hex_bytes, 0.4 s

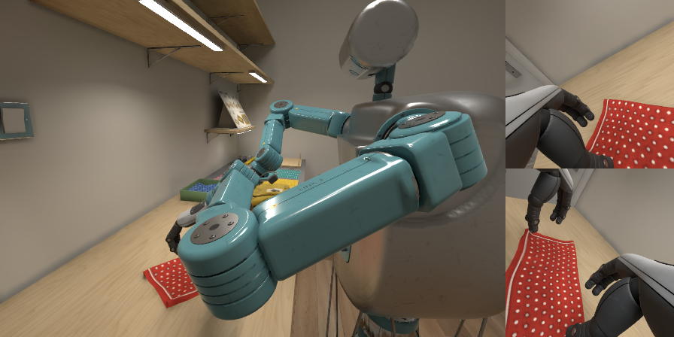R -54 332 730, -2 99 -11, -100 -3 -9, 59, tips 15 10 125, 21 84 126, 4 84 125. L -142 332 569, -5 99 14, 100 4 8, 59, tips 15 -10 124, 21 -84 125, 4 -84 125. Base. Camera 1220, 0 22 98, 100 -1 0

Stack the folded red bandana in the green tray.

85A9E684485183C5B55EC8008008008008008008008008008E493783C83681B6A15ED80880C800800800800800800800800800800
